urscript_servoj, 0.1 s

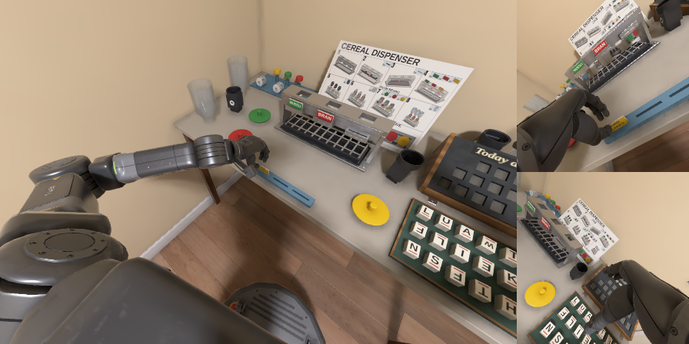R joints 111 72 -77 130 -106 80 -125, 433 -257 304, 17 2 -98, 98 8 18, 96, tips 15 -12 123, 21 106 124, 4 106 125, -13 107 122, -28 104 102. L joints 41 64 -52 125 28 -53 51, 477 229 62, 25 -7 -97, -93 25 -26, 15, tips 15 -32 124, 23 -62 125, 6 -62 125, -10 -40 66, -21 -39 60. Torso joints 244. Base. Head 26 48. Camera 104 34 545, 54 29 -79, 43 -90 -4
servoj([1.9382, 1.2578, -1.3485, 2.2689, -1.8470, 1.3969, -2.1878]) # right
rq_move(0) # right
set_thumb([0.015, -0.012, 0.123]) # right
set_index([0.021, 0.106, 0.124]) # right
set_middle([0.004, 0.106, 0.125]) # right
set_ring([-0.013, 0.107, 0.122]) # right
set_little([-0.028, 0.104, 0.102]) # right
servoj([0.7164, 1.1251, -0.9052, 2.1823, 0.4958, -0.9229, 0.8831]) # left
rq_move(215) # left
set_thumb([0.015, -0.032, 0.124]) # left
set_index([0.023, -0.062, 0.125]) # left
set_middle([0.006, -0.062, 0.125]) # left
set_ring([-0.010, -0.040, 0.066]) # left
set_little([-0.021, -0.039, 0.060]) # left
set_torso([0.244])
set_base([0.000, 0.000, 0.0000])
set_head([0.4488, 0.8317])

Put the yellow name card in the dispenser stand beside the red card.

servoj([0.7234, 1.1207, -0.9078, 2.1792, 0.5095, -0.9312, 0.8763]) # left
set_base([0.000, 0.000, 0.0002])
